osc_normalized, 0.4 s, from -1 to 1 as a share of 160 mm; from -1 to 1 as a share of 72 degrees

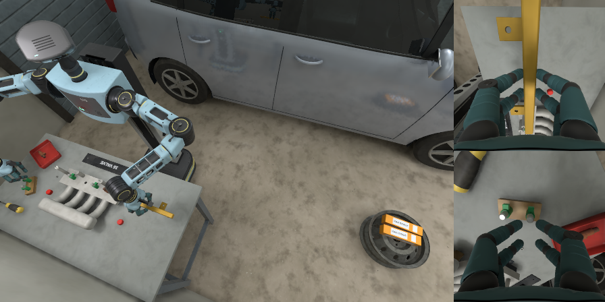R 485 -364 918, 0 0 -100, -72 -70 0, 19, tips 18 -18 131, 19 18 131, -19 18 131, -19 -18 131. L 420 400 1016, 0 0 -100, 100 -1 0, 13, tips 19 15 130, 19 -14 131, -19 -14 130, -19 15 131. Base. Camera 511 877 1950, -42 -21 -88, -34 94 -6

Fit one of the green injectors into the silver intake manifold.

[-0.009, -0.001, -0.159, 0.000, 0.000, 0.000, 0.80, 0.000, 0.026, 0.000, 0.000, -0.033, 0.001, 0.000, -0.027, 0.000, 0.000, 0.027, -0.001, 0.000, 0.000, 0.000, 0.000, 0.000, 0.000, 1.00, 0.000, 0.000, 0.000, 0.000, 0.000, 0.000, 0.000, 0.000, 0.000, 0.000, 0.000, 0.000, 0.000, 0.000, 0.000]
